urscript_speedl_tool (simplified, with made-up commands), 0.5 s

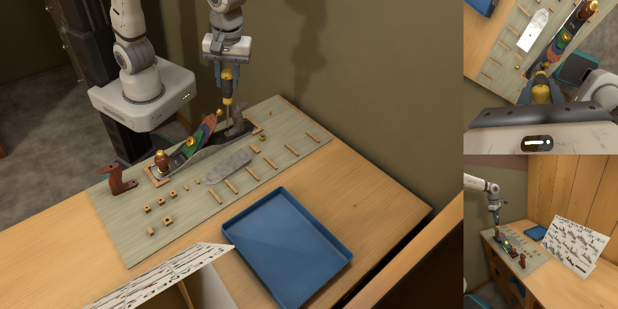R -8 476 667, 0 100 0, -99 0 16, 31. Camera 1510, 1 75 66, 100 -1 0

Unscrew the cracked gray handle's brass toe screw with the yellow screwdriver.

speedl(in_tool([-0.004, 0.002, 0.004, -0.01, 0.00, 2.25]), a=5)
rq_move(205)
